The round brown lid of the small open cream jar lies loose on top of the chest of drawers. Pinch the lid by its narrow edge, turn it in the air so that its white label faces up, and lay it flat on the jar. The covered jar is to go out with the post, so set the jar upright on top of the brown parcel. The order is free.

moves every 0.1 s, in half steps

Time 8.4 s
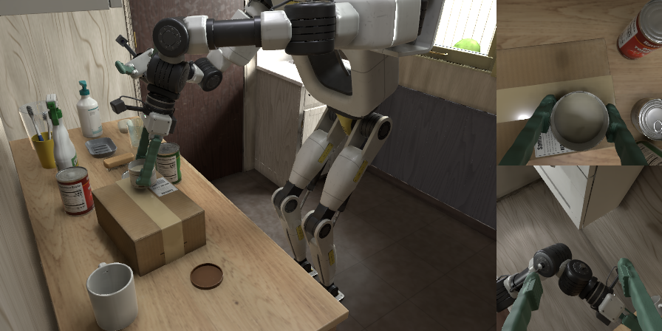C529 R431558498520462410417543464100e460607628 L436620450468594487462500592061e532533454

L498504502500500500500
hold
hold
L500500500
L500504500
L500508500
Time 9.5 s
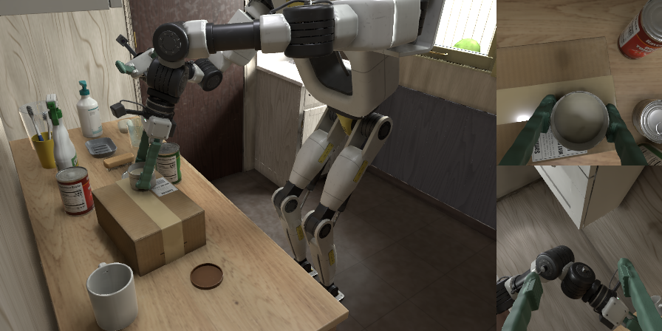C529 R431558498520462410417543464100e460607628 L436622450468594487462500592061e531535455

hold
hold
hold
hold
L500500502500500500529
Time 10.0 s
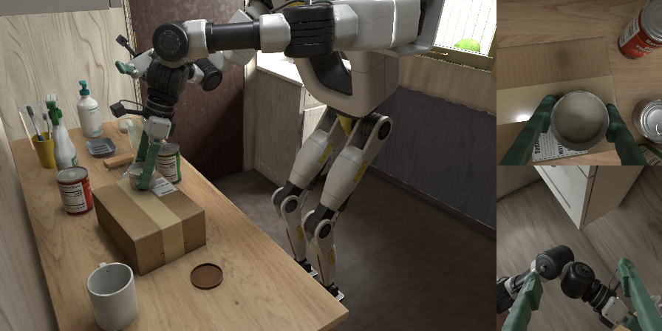C529 R431558498520462410417543464100e460607628 L436622449468594487462500592061e531535455

hold
hold
hold
hold
hold
hold
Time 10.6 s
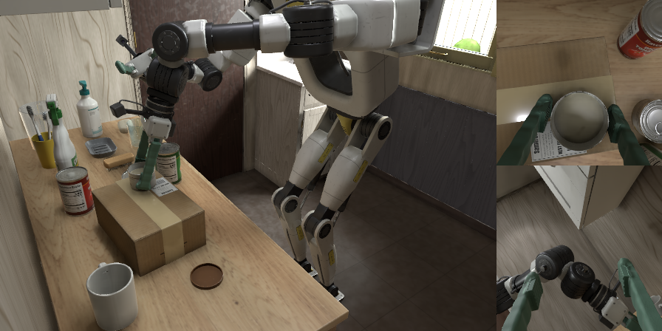C529 R431558498520462410417543464100e460607628 L436622450468594487462500592077e531535455

hold
hold
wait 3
L504482501
L508460502
L515436497
